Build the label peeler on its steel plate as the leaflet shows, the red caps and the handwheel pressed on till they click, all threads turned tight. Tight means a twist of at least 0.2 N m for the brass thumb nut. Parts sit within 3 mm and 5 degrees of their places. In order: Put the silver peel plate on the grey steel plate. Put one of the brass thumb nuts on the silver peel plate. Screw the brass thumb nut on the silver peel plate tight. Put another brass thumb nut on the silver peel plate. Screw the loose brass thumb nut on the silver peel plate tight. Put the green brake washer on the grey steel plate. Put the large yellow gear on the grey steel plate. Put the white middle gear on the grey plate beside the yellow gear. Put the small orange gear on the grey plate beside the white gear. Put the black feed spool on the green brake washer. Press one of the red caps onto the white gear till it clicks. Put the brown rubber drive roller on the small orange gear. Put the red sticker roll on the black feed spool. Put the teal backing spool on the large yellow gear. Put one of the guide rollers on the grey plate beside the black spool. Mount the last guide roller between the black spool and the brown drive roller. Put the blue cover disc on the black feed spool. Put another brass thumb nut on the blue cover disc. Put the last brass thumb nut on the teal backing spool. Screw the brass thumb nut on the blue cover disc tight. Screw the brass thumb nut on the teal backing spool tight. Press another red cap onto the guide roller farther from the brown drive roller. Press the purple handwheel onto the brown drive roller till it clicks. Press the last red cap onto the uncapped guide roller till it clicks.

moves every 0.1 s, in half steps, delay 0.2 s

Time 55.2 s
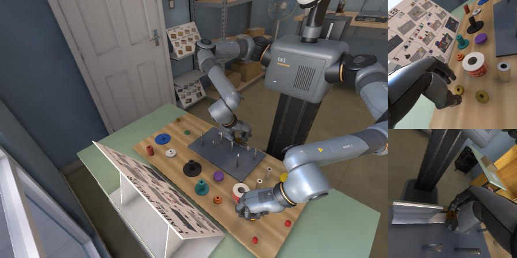C539 R541652416499600500599501516018t517531623i525565624m506564624r487541558e507574487 L538651328500600501599500489038t517480624i526426625m506425625r487460567e641594361

R498500500500524500500t500499500i500501500m500501500
R498500500500506500500t500499500i500501500
R498500500500494500500t500498500i500501500m500501500
R500500500500456500500t500498500i500502500m500502500e504512466
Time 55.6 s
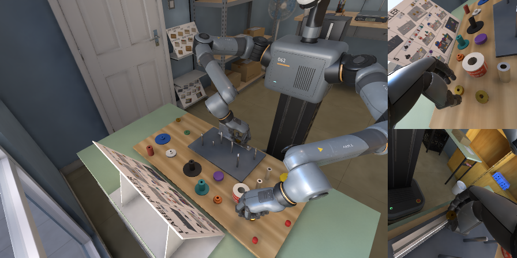C539 R541652416500600501598500479021t517529623i525567624m506566625r487540558e505570497 L538650328500600501599500489038t517480624i526426625m506425625r487460567e641594361

R500502500500418500500t500496500i500504500m500503500
R500502498500400500500m500503499e519522417
R500500496502398500500i500501500 L500502500
R502498498502398500500t500498500i500499500m500501500r500500502e529512422
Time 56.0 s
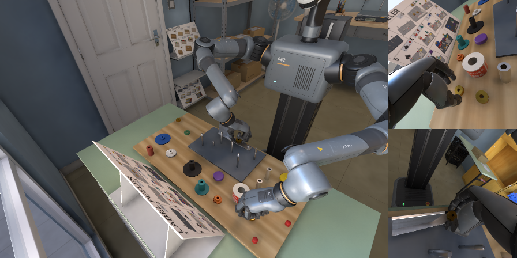C539 R541652416500600500598500519027t517527623i526570624m506569625r487540559e506573491 L538650328500600501599500489038t517480624i526426625m506425625r487460567e641594361

R504500500502396500500r500500504
R502498500500396502500r500500505e531500442
R502498498500398502500t500501501i500498500m500498500r500500506
R502498498500398502500t500503501i500496500m500495500r500500505e524494463
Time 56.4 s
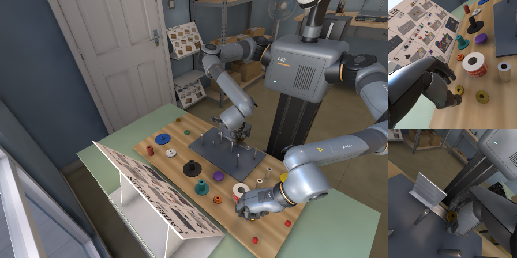C539 R541652416501600500557499582030t517524623i526570624m506571624r487540561e512576475 L538650328500600501599500489038t517480624i526426625m506425625r487460567e641594361

R504500500500404502500
R502500502500440502500t500505500i500496500m500495500
R500500502500478502500t500502500i500498500m500499500
Rt501510497i500496499m500496498r500500499
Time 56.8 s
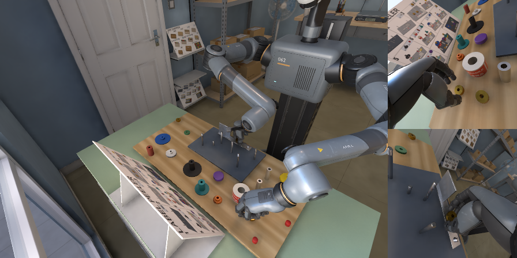C539 R542652415501600500490500599024t517527624i525567624m506567625r487540567e516575467 L538650328500600501599500489038t517480624i526426625m506425625r487460567e641594361

R500500500500500500500t502523492i499490497m500491496r500500497
R500500500500508500500t504531488i499486495m500486494
R500500500500544500500t504528489r500500497e496500506
R498500502500580500500t504528489i499486495m500486494r500500497
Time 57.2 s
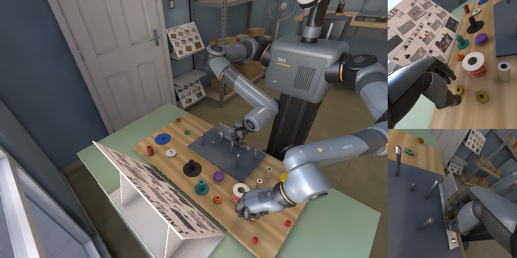C539 R542652415500600500486500599019t516530623i525565624m506565624r487540565e517575467 L538651328500600501599500489038t517480624i526426625m506425625r487460567e641594361

R498500502498598500500t504527490i499486496r500500497e480504531
R498500502498602500500t504526490i499487496m500487495r500500497
R498500502500604500500t503524491i499488496m500488495r500500497e471498554
R498500502500604500500t503522492i499489497m500489496
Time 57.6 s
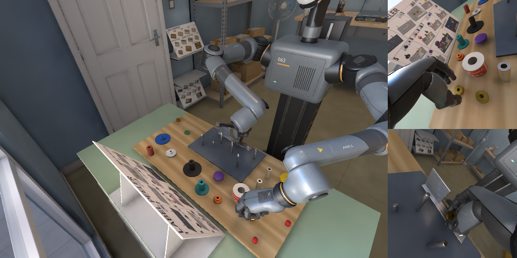C539 R541652415500600500544500590018t516531623i525565624m506565624r487540562e514576470 L538651328500600501599500489038t517480624i526426625m506425625r487460567e641594361

R498500502498602500500t503520493i499490497r500501497e470490570
R498500502498602500500m500490496e474480576
R498500502498602500500t503518494i499491497
R498500502498596500500t502514496i499493498m500493497e485472579
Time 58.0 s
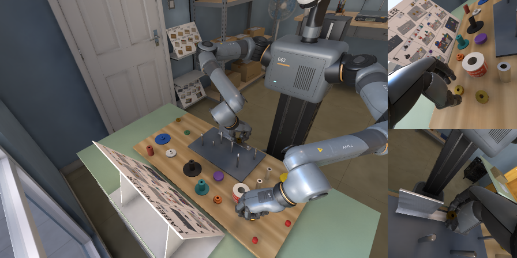C539 R541652416499600501594500534018t516530623i525565624m506565624r487541558e508575483 L538651328500600501599500489038t517480624i526426625m506425625r487460567e641594361

R498500500498562498500t500505499i500497499m500497499
R498500500498524498500t499499500i500501500m500501500r500500501
Rt500499500m500501500
R498500500498492502500t500498500i500501500m500501500
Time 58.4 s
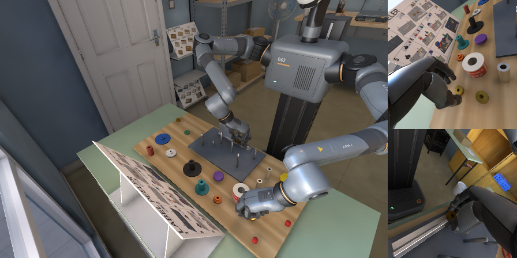C539 R541652416501600501598500479020t517530623i525566624m506566624r487541557e505570497 L538650328500600501599500489038t517480624i526426625m506425625r487460567e641594361

R500500500500456502500t500498500i500502500m500502500
R500500498500418500500t500496500i500503500m500504500e510526435
R500502496502402498500i500503500
R502500496502398500500i500501500e525518418
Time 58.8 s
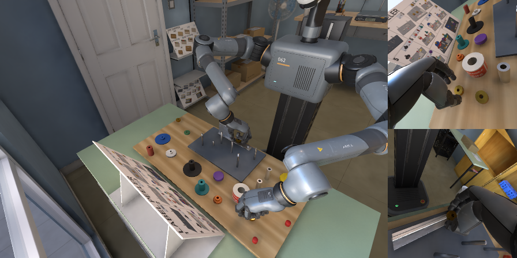C539 R541652416500600500600500500024t517528623i525568624m506568624r487541558e505571495 L538650328500600501599500489038t517480624i526426625m506425625r487460567e641594361

R502500500500396502500t500498500m500499500r500499503
R502498500500396502500t500498500m500499500r500499505e532502430
R502500500502396502500r500499506
R502500498502396502500t500502500i500498500m500498500r500500506e529500450
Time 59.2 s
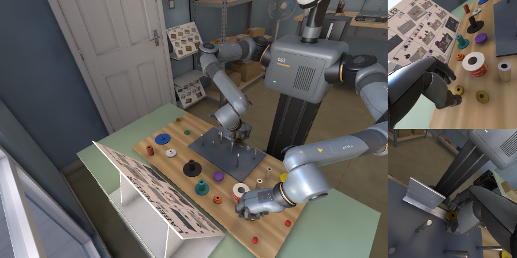C539 R541652416501600499572500569029t517525623i526570624m506571624r487541560e510576479 L538651328500600501599500489038t517480624i526426625m506425625r487460567e641594361

R502500498500396500500t500504500i500496500m500495500
R502498500500404500500i500496500e518490473
R504498502500440502500t500503500i500496500m500495500
R502498500500478502500t500503500i500496500m500501500
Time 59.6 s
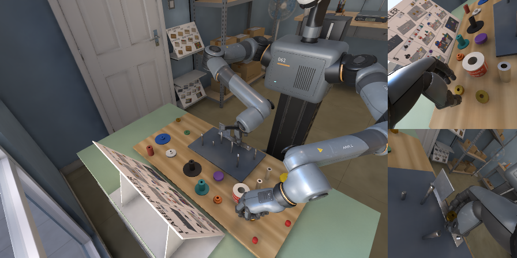C539 R541652415501600500504500600025t517526623i525568624m506567624r487540566e515576468 L538651327500600501599500489038t517480624i526426625m506425625r487460567e641594361

Rt500499500i500499500m500499500
Rt501514496i499493498m500493497r500500499
R500500500500508502500t503525491i499487495m500486494r500500497
R500500500500544502500t502520494i499490497m500490496
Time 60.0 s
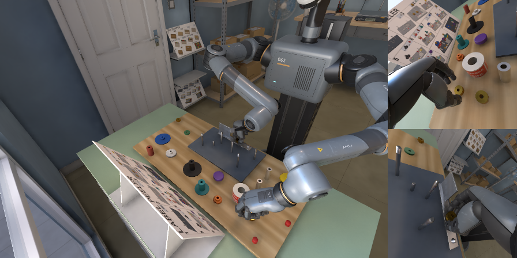C539 R542652415501600500486500599023t517527623i525566625m506566625r487540567e517575467 L538650328500600501599500489038t517480624i526426625m506425625r487460567e641594361

R498500500498580500500t502521493i499489497m500489496r500500497e487508517
R498500502498598500500t503521493r500500497
R498500502498602500500t504522492i499489496r500500497e474502542
R498500502500602498500t504524492i499488496m500488495r500500497
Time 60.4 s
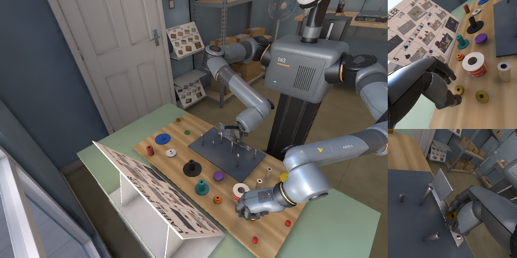C539 R541652415500600500526500597018t516530623i525565624m506565624r487540563e516576468 L538650328500600501599500489038t517480624i526426625m506425625r487460567e641594361

R498500500500604498500t505526490i499486495m500485494r500500497e471492558
R498500500498604500500t504525491i499486496
R498500502498602500500t504524492i499487496m500486495r500501497
R498500502498602500500t504523492m500487495e477480586
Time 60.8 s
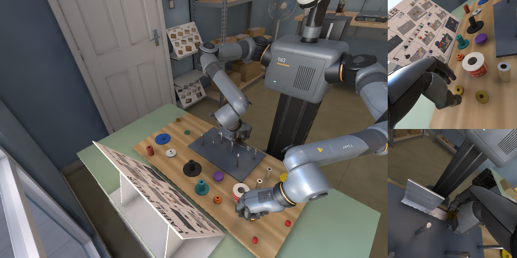C539 R541652416500600501586500552018t516530623i525565624m506565624r487540560e510576479 L538651328500600501599500489038t517480624i526426625m506425625r487460567e641594361

R498500500498596500500t503517495i499491498m500490497
R498500500498562500500t501506499i500497500m500497499r500499501
R498500500498524500500t500499500i500501500m500501500e499486518
Rt500499500
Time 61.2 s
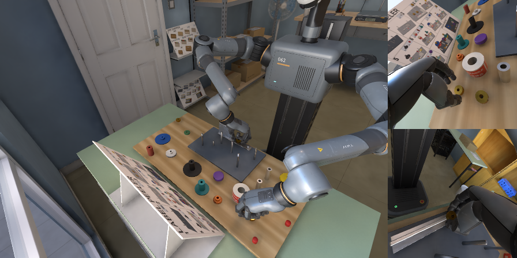C539 R541652416500600501599500483018t516530623i525565625m506565625r487541557e505572495 L538650328500600501599500489038t517480624i526426625m506425625r487460567e641594361

R498502498500494500500t500498499i500502499m500501499r500500501
R498502498500458500500t500498500i500502500m500502500
R498500500500418500500t500496500i500503500m500504500e510526435
R500502500502400500500t500497500i500502500
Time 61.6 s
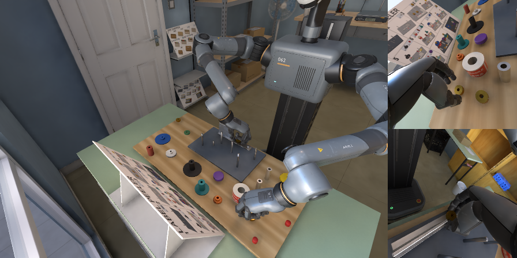C539 R541652416500600500599500484023t516528623i525568624m506567624r487540559e505570497 L538650328500600501599500489038t517480624i526426625m506425625r487460567e641594361

R502500496502396500500m500502499e525520418
R504500498502396500500t500499500r500500501
R502498500500396500500t501499501r500500504e532502430
R502498500500396502500t501498501m500500501r500500506
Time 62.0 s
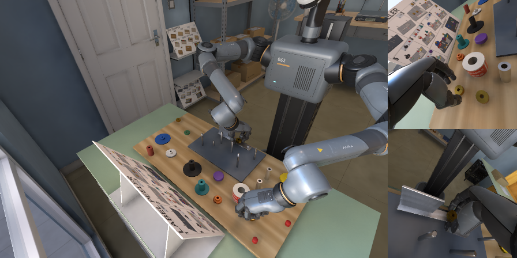C539 R541652415501600500584499555029t516525623i526570625m506570624r487541559e508576482 L538651327500600501599500489038t517480624i526426625m506425625r487460567e641594361

R502498498500398502500t501501501i500498500m500499501r500500507
R502500500500398502500t500505500i500495500m500496501e524492463
R502500500500404502500m500495500r500500502
R502498500502438502500t500505500i500495500m500494500
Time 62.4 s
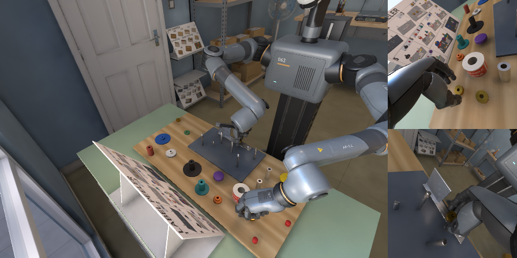C539 R541652415501600500523500597030t517524624i526570625m506570625r487540566e514577470 L538651328500600501599500489038t517480624i526426625m506425625r487460567e641594361

Rt501503499i500499500m500498499
Rt502515496i499493498m500493497r500500498
Rt503525491i499488496m500489495r500500497
R500500500498506500500t503525491i499487496m500489495
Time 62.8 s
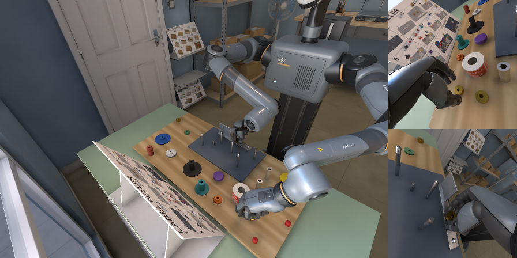C539 R542652415500600501486499599021t517528624i525566625m506566625r487540567e517575466 L538650328500600501599500489038t517480624i526426625m506425625r487460567e641594361

R500500502498542500500t503525491i499487496m500487495r500500497
R498500502500582500500t503524491r500500497e489504515
R498500502500600500500m500488495
R498500502498602500500t503523492m500489496r500500497
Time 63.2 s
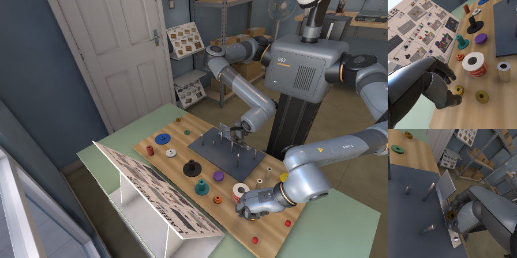C539 R542652415500600500507500600018t517531623i525565624m506564624r487540563e516576467 L538650328500600501599500489038t517480624i526426625m506425625r487460567e641594361

R498500502498602500500t503521493i499488497e471498552
R498500502500602500500t503520493i499489497m500490496r500500497
R498500502500602500500t502519494i499490497m500491497r500501497e472488568
R498500502498602500500t502517495i499491497
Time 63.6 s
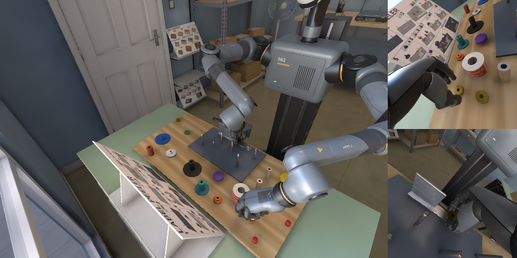C539 R541652416500600500574500567018t516531623i525565624m506565624r487540560e511576475 L538651328500600501599500489038t517480624i526426625m506425625r487460567e641594361

R500500502498602500500t502516495m500492497e477478586
R500500502498596498500t502512497i499493498m500494498
R498500500498562498500t501504499i500498500m500498499
R498500500498524500500t500499500i500501500m500501500r500500501
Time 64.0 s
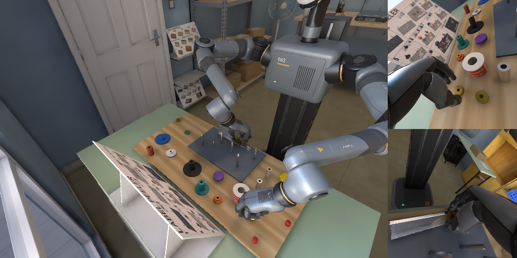C539 R541652416500600501600500497018t516530623i525565624m506565624r487541557e506573491 L538650328500600501599500489038t517480624i526426625m506425625r487460567e641594361

Ri500501500m500501500
R500500498498492500500t500498500i500501500m500501500
R500500498500456500500t500498500i500502500m500502500e506508464
R500502498500418500500t500495500i500504500m500504500r500499501
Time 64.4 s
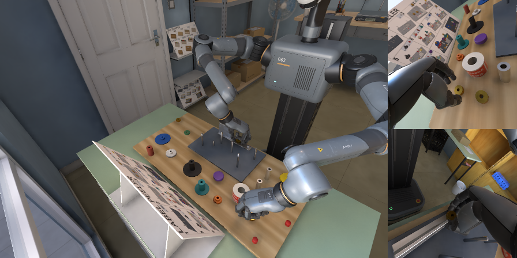C539 R541652416500600500598500479022t516529623i525567625m506567625r487541558e505571498 L538651328500600501599500489038t517480624i526426625m506425625r487460567e641594361

R500500496500400500500t500495500i500504500m500505500r500499504e519522417
R500500498502398500500m500503500r500499506
R502498500502398502500i500501500m500501500r500499506e530508424
R502500500500396502500t501499500i500499500m500499500r500500505
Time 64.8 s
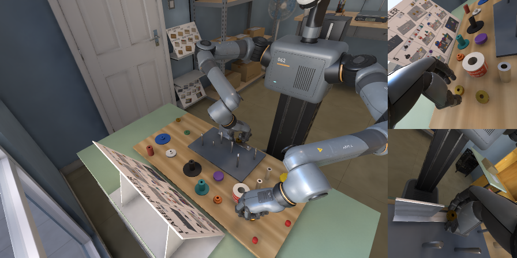C539 R541652415501600500593499537031t516524623i526571625m506571625r487540560e507575487 L538651327500600501599500489038t517480624i526426625m506425625r487460567e641594361

R502500500500396502500e530502440
R502500500502396502500t501502501i500496500m500497500
R502500500502396502500t500504501i499494500m500495500e524492465
R504500500500402500500t500504500m500495500
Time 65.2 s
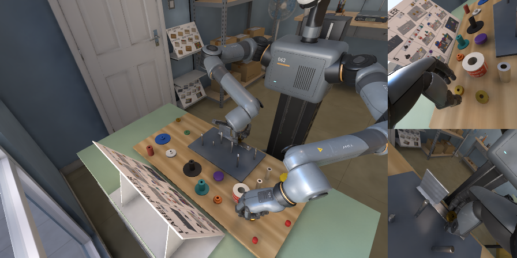C539 R541652415501600500541500591031t517523623i526571625m506571625r487540566e513577472 L538650328500600501599500489038t517480624i526426625m506425625r487460567e641594361

R502500500500440500500t500506500i500495500m500495500
R500498500500478502500t500504499i500498499m500499499
Rt501512497i499493498m500495498r500500498
Rt502520493i499489496m500492496r500500497
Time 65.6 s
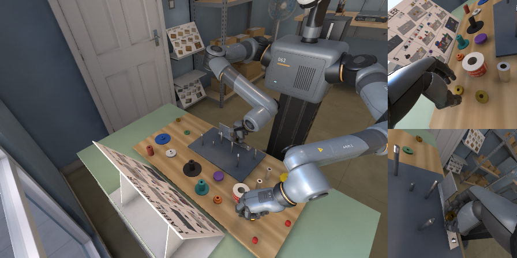C539 R542652415501600500486500599022t517527624i525566625m506566625r487540566e516576467 L538650328500600501599500489038t517480624i526426625m506425625r487460567e641594361

R500500500500508500500t502521493m500491496
R500500502500544500500t502521493i499488496m500489496r500500497
R500500502500580500500t501517495i499490497m500491497r500500497e489504517
R500500502500598500500t502516495
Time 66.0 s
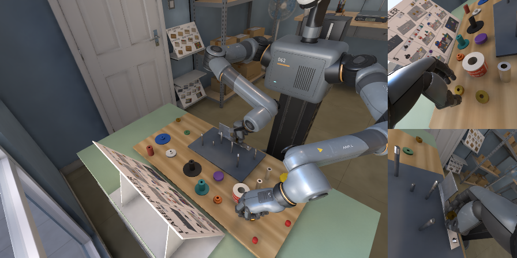C539 R541652415500600500492500600019t517530623i525565624m506565624r487540564e517576467 L538651328500600501599500489038t517480624i526426625m506425625r487460567e641594361

R500500500498602500500t502519494i499489497m500491497r500500497e476500537
R500500500498602500500t503521493m500490496
R500500500498602500500t503522493i499487497m500489496r500501497e470494564
R500500500498602500500t503521493
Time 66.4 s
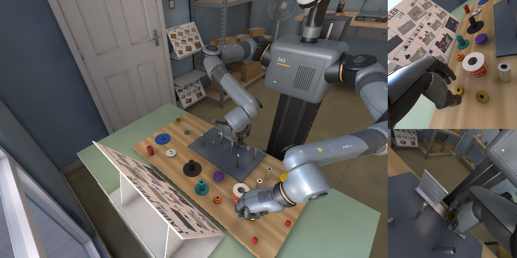C539 R541652416500600500560500580019t516530623i525565624m506565624r487540560e513577472 L538650328500600501599500489038t517480624i526426625m506425625r487460567e641594361

R500500500498602500500t503520493i499488496r500501498e474482576 L502500498
R500500500498602498500t503519494m500490497r500501498
R500500500498594498500t502513496i499492498m500493498r500501499
R498500498498560500500t500505499i500497500m500498499r500500501
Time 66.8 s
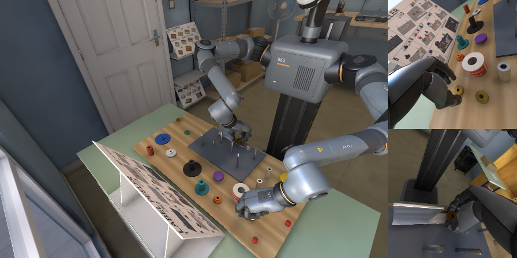C539 R541652416499600501599500515018t517530623i525564625m506565624r487541558e507575487 L538651328500600501599500489038t517480624i526426625m506425625r487460567e641594361

R498500498500524500500t499500500i500501501m500501500e499486516 L498500500
Rt500499500i500501500m500501500r500499501
R498500498500492500500t500499500i500502500m500502500
R498502500498456502500t500498499i500502499 L500502500
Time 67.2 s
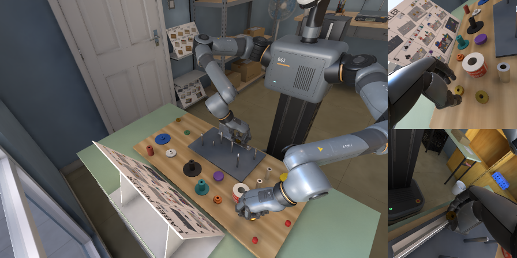C539 R542652416500600501597500478022t517528624i525566626m506567625r487542558e505571498 L538650328500600501599500489038t517480624i526426625m506425625r487460567e641594361

R500502500500418502500t500495500i500505500m500505500r500500501e510526435
R500500498502398500500i500504499r500499505e519522419
R502500498502396500500i500503500r500499506
R502500498502396500500i500500499m500499500r500499506e530512424
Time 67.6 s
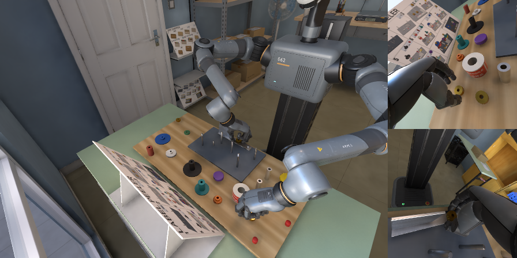C539 R541652416500600500598500518028t517525623i526570625m506570625r487541558e506574491 L538650328500600501599500489038t517480624i526426625m506425625r487460567e641594361

R502500500502396500500i500499500m500499500r500500504
R502498500500396502500r500500503e530502440
R502498500500396502500t500503500i500498500m500497500
R502500500502394502500t500505500i500495500m500495500e526492460
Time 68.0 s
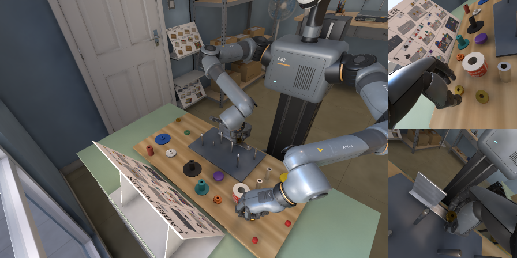C539 R541652415501600500558499582031t517523624i526571625m506571625r487540565e511577475 L538651328500600501599500489038t517480624i526426625m506425625r487460567e641594361

R502500500502402502500m500495500
R502498500500438502500t500504500i500495500m500495500
Rt500501500i500498500m500499500
Rt501509498i500495499m500496498r500500499
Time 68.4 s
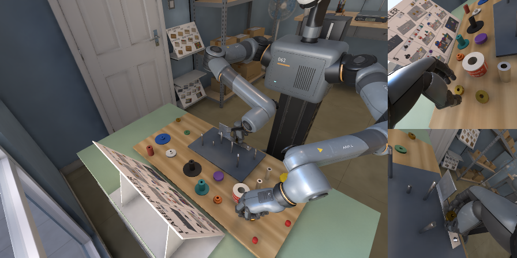C539 R542652415501600500490500599023t517527624i525567625m506566625r487540566e516576467 L538651328500600501599500489038t517480624i526426625m506425625r487460567e641594361

Rt502521493i499490497m500491496r500500497
R500500500500506500500t503528489i499486495m500487494
R498500500500542500500t503525491i499487496m500488495r500500497e496498506
R498500502500582500500i499486496m500487495r500500497
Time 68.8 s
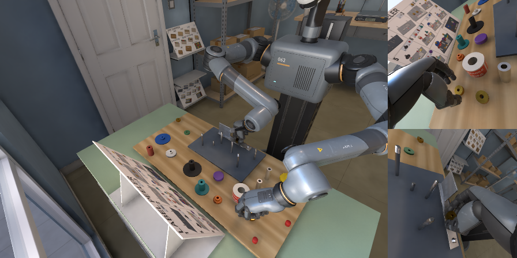C539 R542652415500600500487500599018t517530623i525565625m506564624r487540565e516576467 L538651328500600501599500489038t517480624i526426625m506425625r487460567e641594361

R498498502500600500500i499487496r500500497
R498500502500602500500t503522492i499488496m500488496r500500497e475504544
R498500502498602500500t503520493i499489497m500490496r500500497
R498500502498602500500t503518494i499490497m500491496e470494562
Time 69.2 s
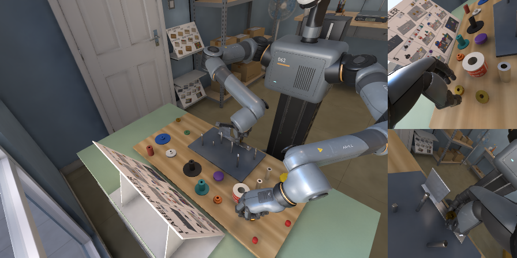C539 R541652415500600500544500590018t516530623i525565624m506564624r487540561e514577470 L538651328500600501599500489038t517480624i526426625m506425625r487460567e641594361

R498500502498602500500t503516495i499491498m500491497r500501498
R498500502498602500500t503515495i499492497m500492497r500501498e473484580
R498500502498604498500t502515496i499492498e479472581
R498500502498596498500t501511497i499494498m500494498
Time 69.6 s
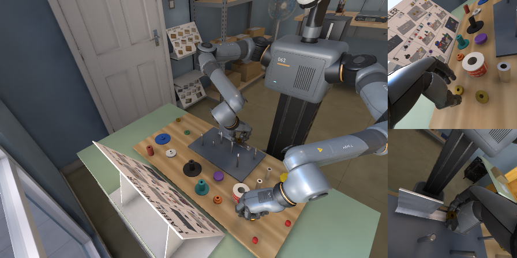C539 R541652416499600500594501535018t517530623i525565625m506564624r487541558e508576483 L538651328500600501599500489038t517480624i526426625m506425625r487460567e641594361

R498500502498560500500t500504499i500498499m500498499r500500501
R498500502498524500500t500499500i500501500m500501500
Ri500501500m500501500
R500500500500494500500t500498500i500502500m500501500
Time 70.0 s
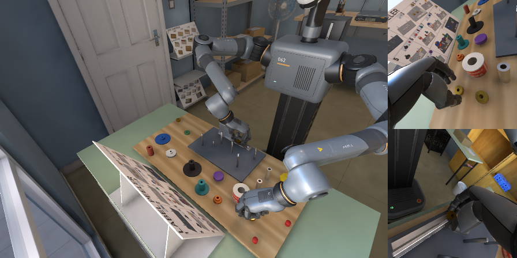C539 R541652416500600500598500479020t516530623i525566624m506565625r487541558e505572497 L538650328500600501599500489038t517480624i526426625m506425625r487460567e641594361

R500500500500462500500t500498500i500502500m500502500
R500500498500430500500t500495500i500504500m500504500r500499501e509522441
R500502498502414500500m500504499r500499504
R500500498502410500500i500502500r500499506e521514423
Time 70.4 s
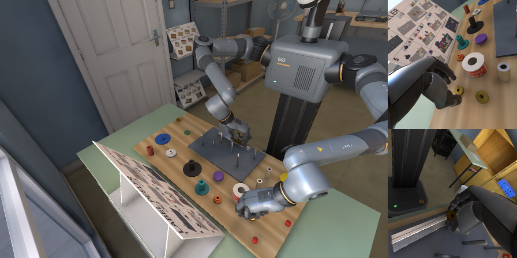C539 R541652416500600500600500497024t516527623i525569625m506568625r487541558e505573496 L538650328500600501599500489038t517480624i526426625m506425625r487460567e641594361

R502500498502410500500m500501500r500500506
R502498498500410502500r500500504
R502500500500410502500r500500503e527506442
R502500500500410502500t500502500i500497500m500498500
